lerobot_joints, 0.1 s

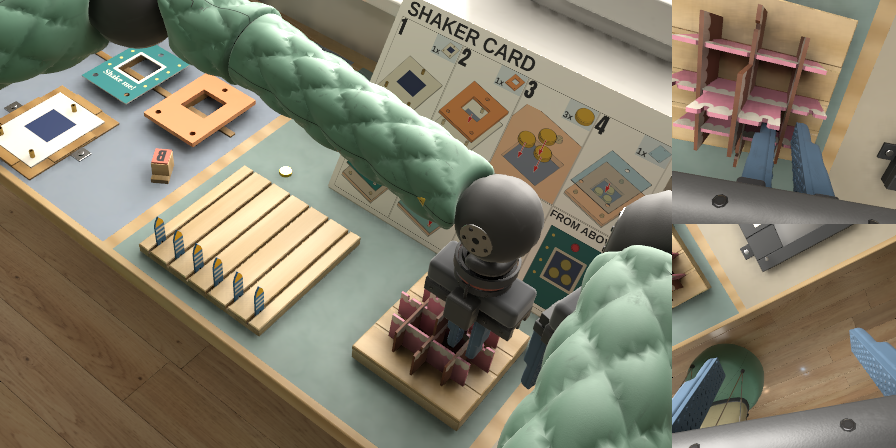R joints -9 117 16 106 117 -88 21, 634 -577 283, 0 0 -100, 0 -100 0, 110. L joints 100 -10 -98 70 -78 84 -89, 736 -370 78, 0 0 -100, 22 -98 0, 15. Torso joints 464. Camera 223 -719 903, 45 52 -73, 79 -61 5
{"right_j1.pos": -9.2, "right_j2.pos": 116.8, "right_j3.pos": 16.4, "right_j4.pos": 105.7, "right_j5.pos": 116.6, "right_j6.pos": -88.1, "right_j7.pos": 21.4, "right_grip.pos": 100, "left_j1.pos": 99.6, "left_j2.pos": -9.5, "left_j3.pos": -98.1, "left_j4.pos": 70.0, "left_j5.pos": -77.9, "left_j6.pos": 83.8, "left_j7.pos": -89.1, "left_grip.pos": 14, "t1.pos": 464.4}

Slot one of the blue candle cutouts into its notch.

{"right_j1.pos": -9.2, "right_j2.pos": 116.8, "right_j3.pos": 16.4, "right_j4.pos": 105.7, "right_j5.pos": 116.6, "right_j6.pos": -88.1, "right_j7.pos": 21.4, "right_grip.pos": 100, "left_j1.pos": 101.2, "left_j2.pos": -9.3, "left_j3.pos": -96.7, "left_j4.pos": 70.0, "left_j5.pos": -76.8, "left_j6.pos": 85.4, "left_j7.pos": -89.3, "left_grip.pos": 14, "t1.pos": 464.5}
